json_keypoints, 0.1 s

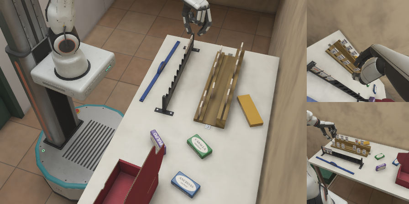R 541 315 219, 13 -32 -94, 99 13 9, 28, tips 21 42 177, 34 91 178, 9 91 178, -14 56 91, -30 56 84. Base. Camera 934 -836 1118, -31 58 -75, 89 45 -2
{"arm": {"points": [526.4, 353.0, 331.5, 517.9, 311.9, 216.6, 565.0, 318.0, 220.8], "thumb": [21.1, 41.8, 176.8], "index": [34.0, 90.6, 177.8], "middle": [9.1, 91.0, 177.6], "ring": [-13.9, 55.6, 91.1], "little": [-30.3, 55.9, 83.6]}, "base": [0.0, 0.0, 0.000]}

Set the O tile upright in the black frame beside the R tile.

{"arm": {"points": [567.6, 342.0, 311.5, 559.7, 300.5, 196.7, 606.8, 306.7, 201.1], "thumb": [21.1, 42.0, 176.8], "index": [34.0, 90.7, 177.8], "middle": [9.1, 91.1, 177.6], "ring": [-13.9, 56.5, 92.5], "little": [-29.8, 56.0, 83.8]}}
